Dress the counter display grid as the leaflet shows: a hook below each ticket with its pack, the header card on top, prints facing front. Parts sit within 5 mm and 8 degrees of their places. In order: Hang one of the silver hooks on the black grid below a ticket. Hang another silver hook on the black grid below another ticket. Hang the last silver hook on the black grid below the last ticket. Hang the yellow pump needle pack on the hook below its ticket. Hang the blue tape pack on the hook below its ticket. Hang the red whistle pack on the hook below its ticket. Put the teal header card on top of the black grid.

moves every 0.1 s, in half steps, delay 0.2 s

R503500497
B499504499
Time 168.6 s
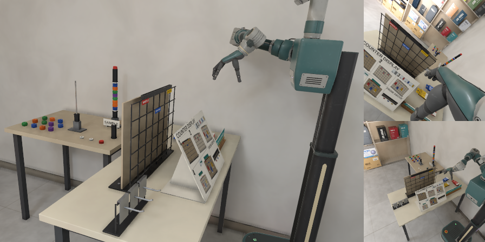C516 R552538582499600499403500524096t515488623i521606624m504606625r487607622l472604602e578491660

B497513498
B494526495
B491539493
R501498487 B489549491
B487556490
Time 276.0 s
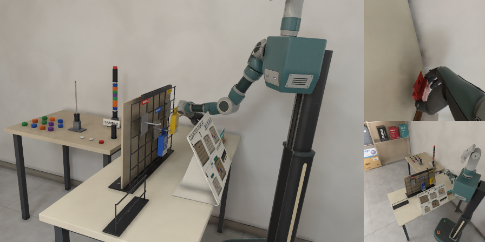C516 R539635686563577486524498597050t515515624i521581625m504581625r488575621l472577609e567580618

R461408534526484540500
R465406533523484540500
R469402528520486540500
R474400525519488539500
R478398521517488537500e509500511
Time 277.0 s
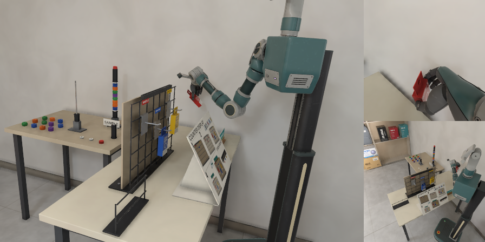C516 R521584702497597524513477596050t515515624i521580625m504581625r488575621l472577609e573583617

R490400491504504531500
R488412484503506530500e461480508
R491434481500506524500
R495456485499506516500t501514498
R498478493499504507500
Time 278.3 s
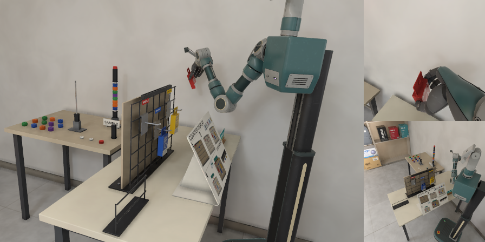C516 R515557699469591527525480595050t515515624i521580625m504581625r488575621l472577609e561577618

hold
B499502502
B498509506
B496520513
B494531520
B491540526
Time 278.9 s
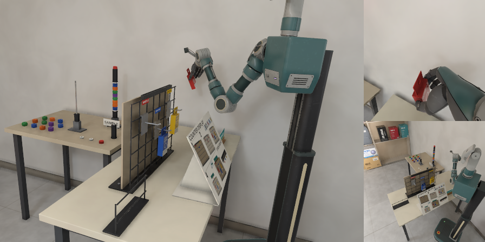C516 R514557696469591527524481595050t515515624i521580625m504581625r488575621l472577609e562578613

B489548531
B487554536
B486559540
B485563542
B485565543
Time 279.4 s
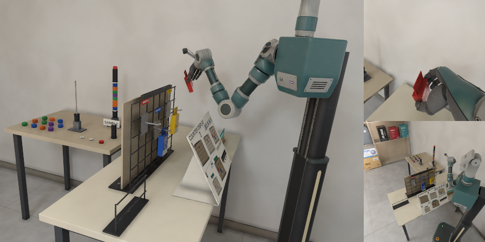C516 R509557659466591523513480597050t515515624i521580625m504581625r488575621l472577609e566578580

B484566544
Rt502514498i499491499 B484565544
B485562542
B486558539
B488552535
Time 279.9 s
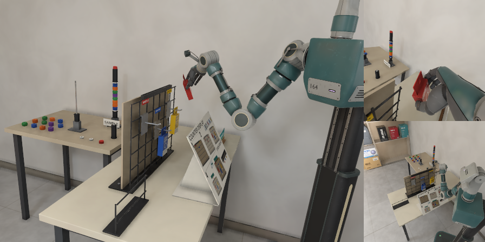C516 R508557606462591517497480598050t516515624i521580625m504581625r488575621l472577609e577578538

B490545531
B492537525
B493529519
B496519512
B498508506
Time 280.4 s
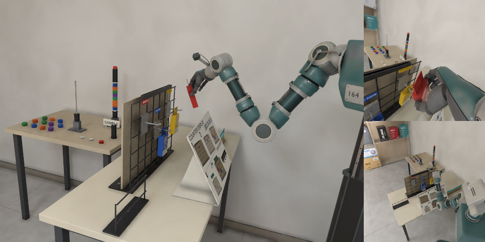C516 R513557569461591513485480597050t516515624i521580625m504580625r488575621l472577609e588577512

hold
Rt500514498
hold
hold
hold
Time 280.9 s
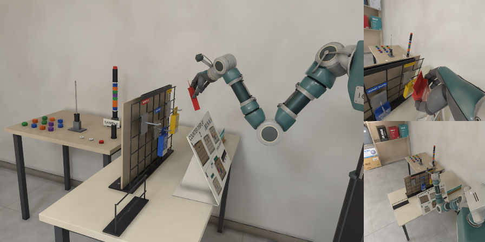C516 R513557565461591512484480597050t516515624i521580625m504580625r488575621l472577609e589577510

hold
hold
hold
Rt499514498
R503496497
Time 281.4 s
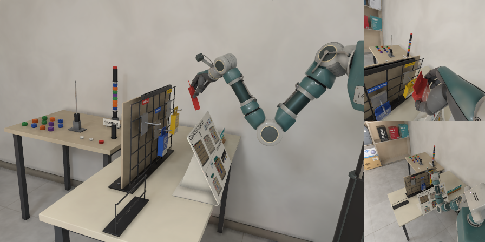C516 R514557564461591512484480597050t516515624i521580625m504580625r488575621l472577609e589577509

R501486482496504504500
R497476462492510512500
R486482436487518515500
R475496415484524515500
R467520408486526512500
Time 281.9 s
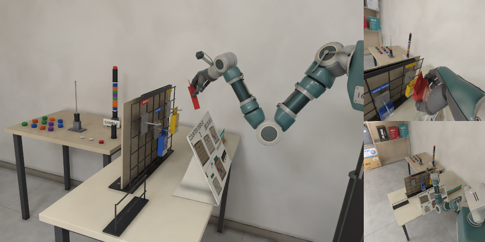C516 R513554558456589511490483598050t515515624i521580625m504581625r488575621l472577609e586576503

R466542412490524508500e506496440
R465556420490520505500
R464564427492520503500
R461568430493518502500
R460572431494516500500
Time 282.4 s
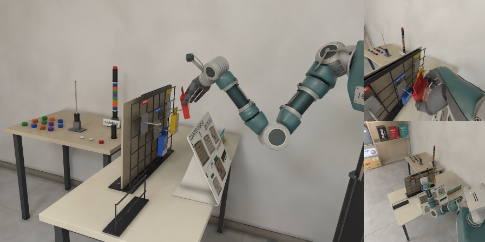C516 R503563535452587511512494599050t515515624i521580625m504581625r488575621l472577609e587574486

R462570438496514499500
R465566444497514500500
R474552457497510500500
R484536470497506500500
R495518485
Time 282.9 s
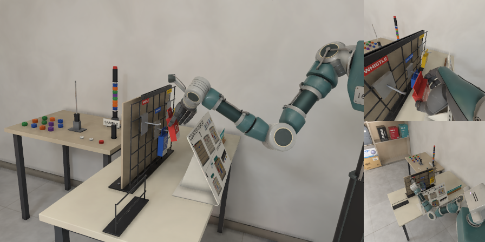C516 R492582518454587515526497596050t515515624i521580625m504581625r488575621l472577609e585570478

R500504494
hold
hold
hold
hold
hold
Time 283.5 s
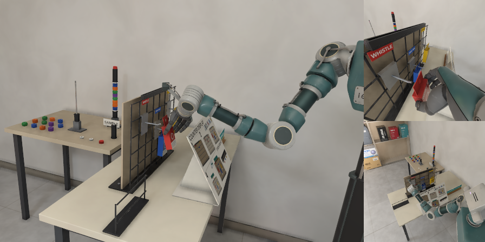C516 R490586515454587515528498596050t515515624i521580625m504581625r488575621l472577609e585570477

R501496501
R501496501500502500500
R503498500
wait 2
R496510504499502499500
R488522508497504497500
R483524509499504499500
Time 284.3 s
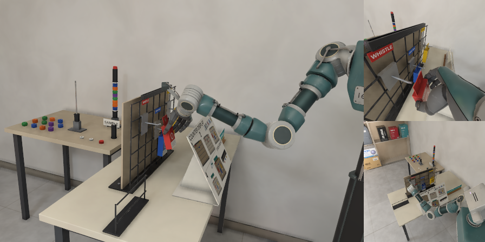C516 R490586515454588515529498596050t515515624i521580625m504581625r488575621l472577609e584569478

R485518508499504501500
R486512506502502507500
R487506505503500511500
R487506505505500513500
R485506505503500514500
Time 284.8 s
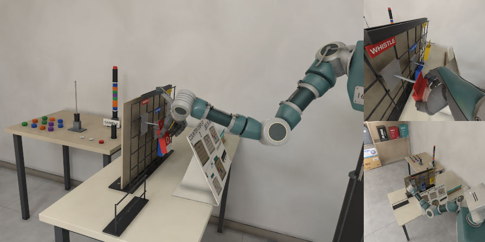C516 R485591517453587516532499595050t515515624i521580625m504581625r488575621l472577609e581568480

R483504506505500515500
R480504507507500520500
R480504507507500522500
R480502507507500522500
R483502506505500515500
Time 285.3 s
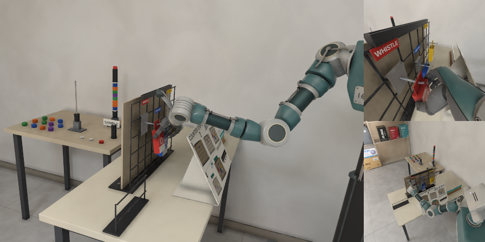C516 R479593519441578520532500595050t515515624i521580625m504581625r488575621l472577609e582570483

R487504505503500508500
R496502502502500504500
Rt502514498i500492499
R504498498
hold
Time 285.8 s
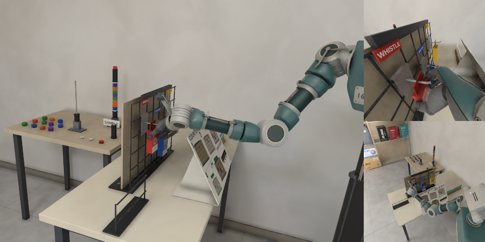C516 R475594521433571523532500595050t515515624i521580625m504581625r488575621l472577609e582570485

Rt500510499i500494500m500496499
Rt500504500i500498500m500499500
Rt500499500i500501500m500501500r500501500l500501500
Rt500499500i500501500m500501500r500502500l500502500
Rt500499500i500502500m500502500r500503500l500503500
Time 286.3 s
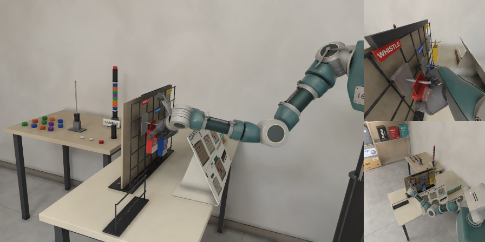C516 R475594521433571523532500595052t515514624i521581625m503581625r488575621l472577609e582570485

Rt500498500i500502500m500502500r500503500l500503500
Rt500494500i500505500m500505500r500507500l500507500
Rt500491500i500508500m500508500r500513500l501510500
Ri500506500m500506500
hold
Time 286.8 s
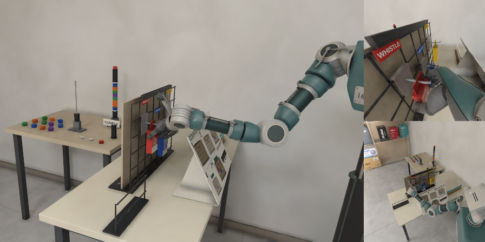C516 R475594521433571523532500595062t515509624i521586625m503586625r488582621l472584609e582570485

R506494500l500503499
R515478495m501500500e505506513
R525458490e509512519
R535434488e508514529
R538416494500498500500e502512545
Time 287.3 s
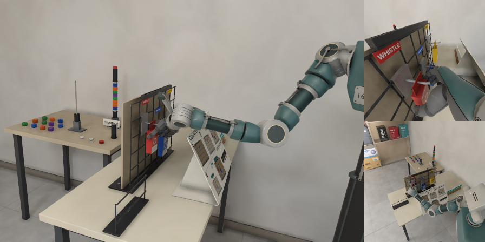C516 R477591520433571523532500595072t515503624i521590625m504590625r488590621l473592608e583571486

R541418524501492496500e501512561
R542430557502486489500e504512561
R541448583502482486500e509512562
R540462596502480486500e515512567
R540474601504478487500e519510574
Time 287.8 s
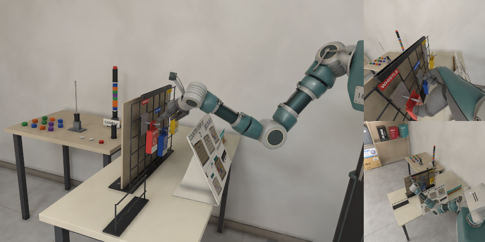C516 R486572527436574519526498597072t515503624i521590625m504590625r488590621l473592608e586575501

R539482603504478487500e523508575
R537490602504478487500e525506577
R537496602506476487500
R540502601506476487500
R540506601505476488500
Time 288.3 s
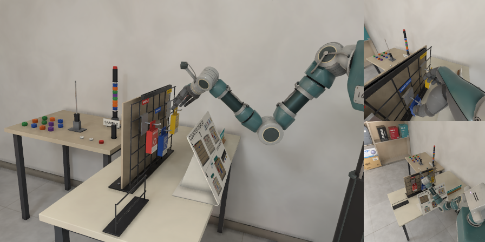C516 R496568555443582508505493600072t515503624i521590625m504590625r488590621l473592608e593578521

R542512600505476488500
R540516599506474487500e545492573
R541520597506474487500e547488573
R544524597506474487500
R545528593506472487500
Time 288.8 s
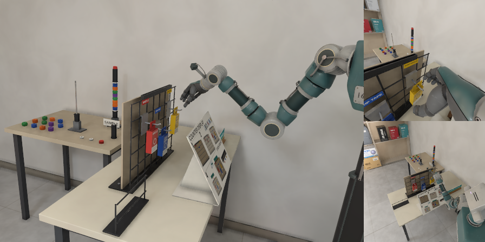C516 R507572583452588500480489597072t515503624i521590625m504590625r488590621l473592608e604577540

R548532590506470487500
R551538587506470487500
R552542582509470487500e557470562
R553546578509468487500e558466561
R557550574508468485500e548466552
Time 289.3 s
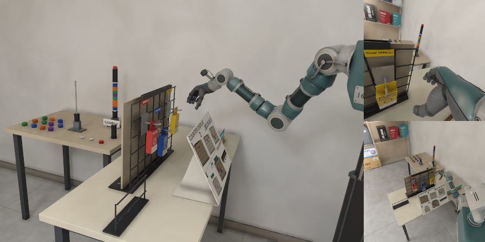C516 R520582608464593493453489588072t515503624i521590625m504590625r488590621l473592608e618571555

R558556567508468485500
R560558562511466485500
R563562555511466485500
R567566548511466485500
R570570539511464485500
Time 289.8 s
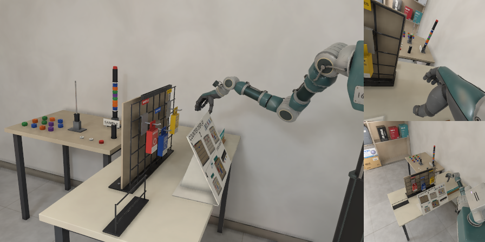C516 R537597627480598492427491568072t515503624i521590625m504590625r488590621l473592608e630563566

R568572532512464484500
R568572524511466485500
R563566514509468487500
R550550508509476490500
R533532503507484493500
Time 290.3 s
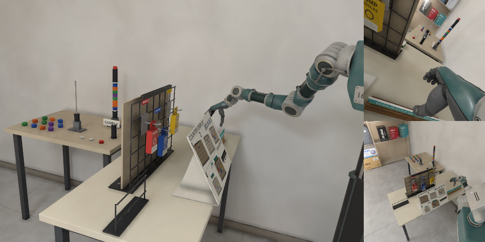C516 R557616637495600496409497541072t515503624i521590625m504590625r488590621l473592608e635560569

R515516498
R503504497501498499500
hold
hold
hold
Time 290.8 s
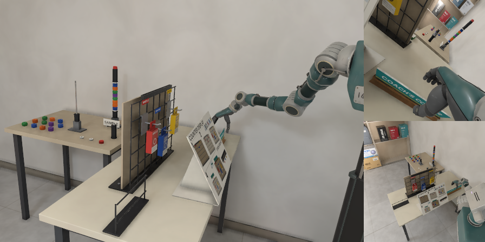C516 R563622638500600500405500531072t515503624i521590625m504590625r488590621l473592608e635560569

hold
hold
R498498493
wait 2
R498498496
hold
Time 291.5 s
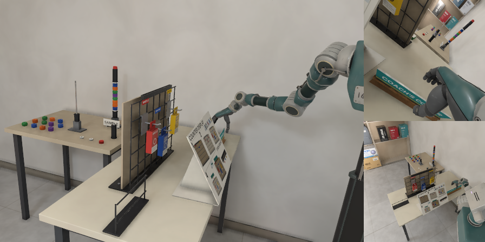C516 R562622638500600500405500531072t515503624i521590625m504590625r488590621l473592608e635560569

R503502500t500504500i500496500m500496500r500496500l500497501
R509518508500502497500t500510500i500491500m500491500r500490500l500491501
R512532514500504497500t500512500i500488500m500488500r500488500l500489501
R508540510t500511500i500488500m500488500r500488500l500489500
R503540503500502500500t500510500i500488500m500488500r500488500l500489500
R500536497t500509500i500488500m500488500r500488500l500489500
R500526497t500509500i500489500m500489500r500490500l500490500
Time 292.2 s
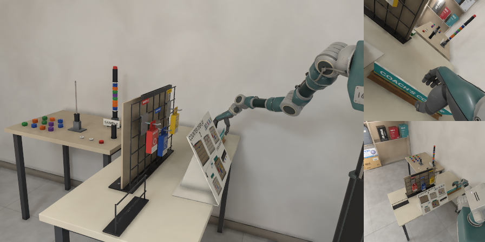C516 R564630640501600499406501533044t515516624i521576626m504576626r488576621l473578609e630560569

R500512497t500509500i500494500m500494500r500495500l500496500
Rt500502499m500499499r500498500l500497500
Rt499500500i500499500m500499500l500499500
R501498496t499500500m499500500l500498500
Rt500506499i500497499m500498500
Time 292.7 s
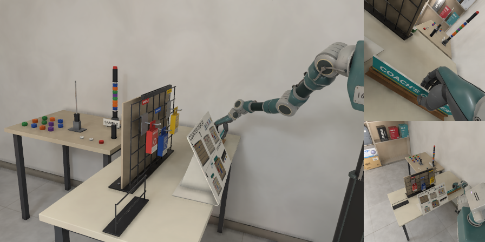C516 R564635640501600499406502533022t515526624i521564626m504564625r488564621l473567610e627560569

Rt500501500i500503500m500502500r500503500l500502500
R501482496t500498500i500505500m500504500r500504500l500504500
R501462493r500503500
R502446491
R501438493
R498458487501498501500
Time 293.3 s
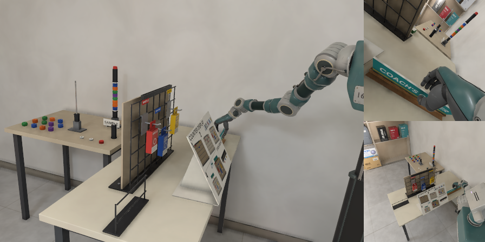C516 R564630640501600499406502533025t515527624i521567625m504567625r488568622l473569610e632560569

R492486476501496501500
R490502475501496501500
hold
hold
hold
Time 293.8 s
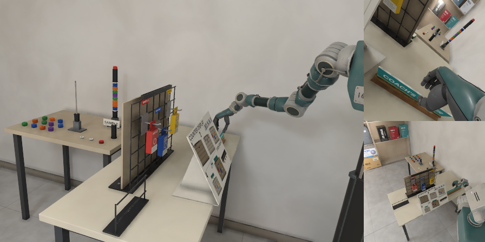C516 R563623637500600500405500532026t515527624i521568625m504568625r488568622l472570610e637561568

hold
R506510511499504499500i500499500m500499500r500499500l500499500
R510524522497506497500t500501500r500496500l500496500
R506534517t501505499i500497499m500498499
R500540506t500501500i500498500m500498500r500499500
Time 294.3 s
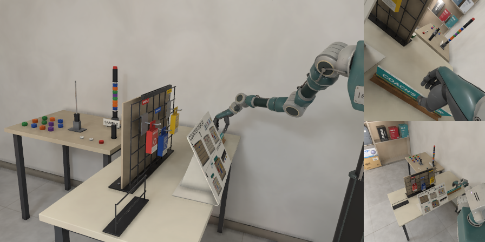C516 R564626639501600499406501534025t515527624i521567625m504567625r488566622l472568610e634560569

R500538497t500501500i500499500m500499500r500499500
R500528497t500505499i500498500m500499500
R501514496t500499500i500501500m500501500
Rt500503500i500498500m500498500
Rt500499501i500499500
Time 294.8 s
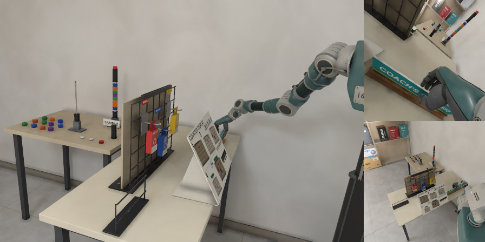C516 R564635640501600499406502534018t515531623i521564625m504565625r488564622l472566610e627560569

Rt500502500m500499500
Rt500500501i500499500m500498500r500498500l500497500
R500498497t500503500i500496500m500495500r500495500l500494500
Rt500504500l500494500
Rt500505500i500496500m500495500r500495500l500494500
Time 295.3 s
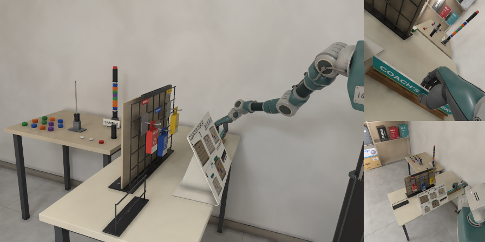C516 R565635640501600499406502534015t515532624i521562625m504562625r488562622l472563610e627560569

Ri500496500m500495500r500495500l500494500
Rt500504500i500496500m500495500r500495500l500494500
Rt500504500i500496500m500495500r500495500
Rt499500500i500496500m500495500r500496500
R501498496i500495500m500500499r500500499
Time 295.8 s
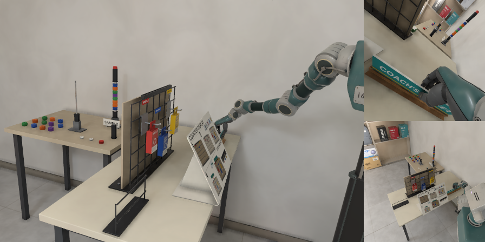C516 R564635640501600499406502534003t515537625i521556625m504554626r488554622l472554610e627560569

Rt500506498i500499499m500499499r500499499l501497499
Rt501514496i500497498m500497499
Rt502521493i499493497m500495498
R501496496t502522491i499491496m501494497r500498499
R500484494t502521492r501497499
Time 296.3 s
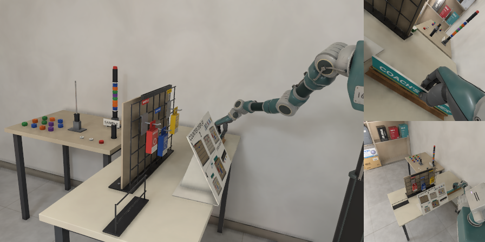C516 R565635640501600499406502534001t515538625i521553625m504553626r487553622l472552609e627560569

R500468494
R500454494i500492497
R495444493
R471438484
R446434473499500499500i499489495
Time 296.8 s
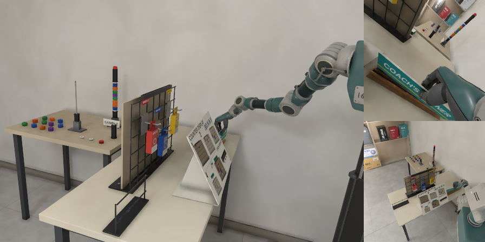C516 R564626640501600499406501534000t516539624i521555625m505553625r488552621l473550609e633559570

R429432462
R427432455497498497500
R430430447494498497500
R435432441494500497500
R440432435493500496500
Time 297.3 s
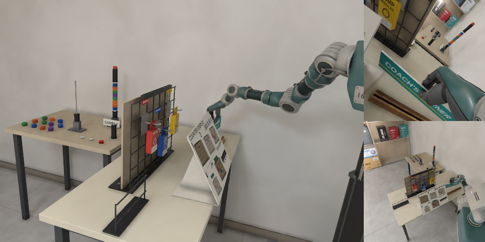C516 R547609631503600497406504533000t516539624i521555625m505553625r488552621l473550609e630556572

R444432430493498496500
R447432430493496496500
R450434427493498493500
R451434426493498493500
R453434424493496496500
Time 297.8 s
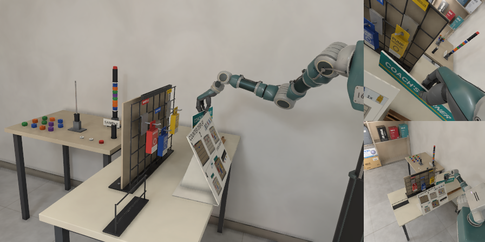C516 R531591613507599490406510532000t516539624i521555625m505553625r488552621l473550609e623552575

R455434424493496496500
R455434424493498496500
R454434426493498496500
R453434427496496496500
R453434427497494497500
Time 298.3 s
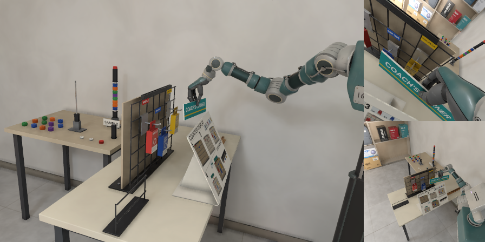C516 R518573593511598484405515529000t516539624i521555625m505553625r488552621l473550609e612545576

R451434429
R449432432500496500500
R447432433503496500500
R443432438507494501500
R441432441509494502500t500518493r500498499
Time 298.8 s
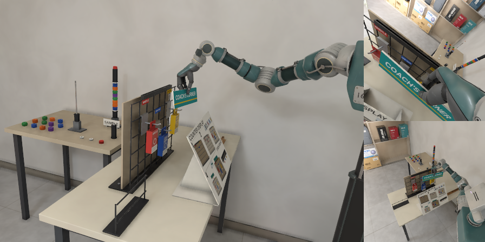C516 R503555575513598485404517524000t516539624i521555625m505553625r488552621l473550609e597532576

R437432445512496505500
R434434448517494508500
R434436454520494508500
R437442462520496508500
R452456473517496508500e466412461
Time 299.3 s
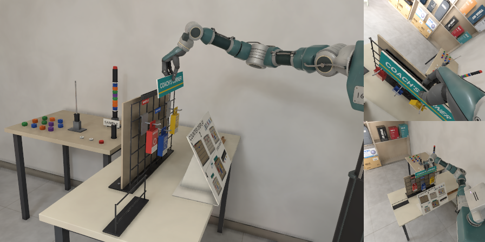C516 R484538561510599499403510521000t516539624i521555625m505553625r488551621l473550609e583502573

R469472480512496508500e475458471
R487488491
hold
hold
hold
